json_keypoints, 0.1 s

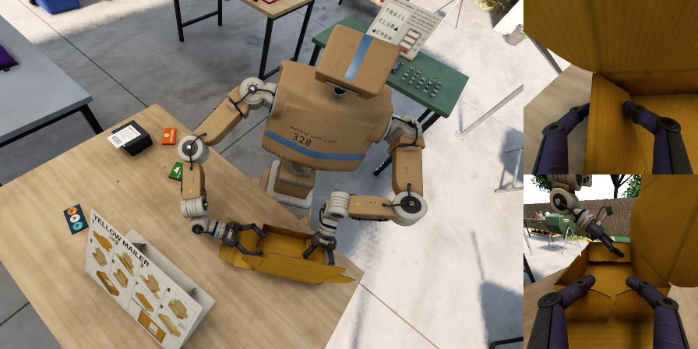R 451 -120 76, 1 99 -15, 100 -1 0, 45, tips 0 -31 146, 0 30 147. L 490 104 48, 77 0 -64, 1 -100 1, 39, tips 0 25 145, 0 -30 146. Base. Camera 721 -193 952, -54 2 -84, -20 97 15
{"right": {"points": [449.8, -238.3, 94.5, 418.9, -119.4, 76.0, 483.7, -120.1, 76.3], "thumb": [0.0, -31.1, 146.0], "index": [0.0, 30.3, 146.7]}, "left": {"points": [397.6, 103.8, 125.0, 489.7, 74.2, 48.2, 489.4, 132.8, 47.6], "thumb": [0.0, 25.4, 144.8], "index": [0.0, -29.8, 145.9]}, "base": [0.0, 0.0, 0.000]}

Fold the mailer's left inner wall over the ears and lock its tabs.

{"right": {"points": [448.1, -237.6, 87.2, 413.4, -118.6, 68.7, 485.6, -119.5, 68.6], "thumb": [0.0, -33.4, 145.8], "index": [0.0, 35.0, 147.4]}, "left": {"points": [399.0, 103.4, 123.0, 490.8, 80.9, 45.5, 490.3, 127.2, 45.3], "thumb": [0.0, 27.5, 145.7], "index": [0.0, -25.8, 145.9]}}
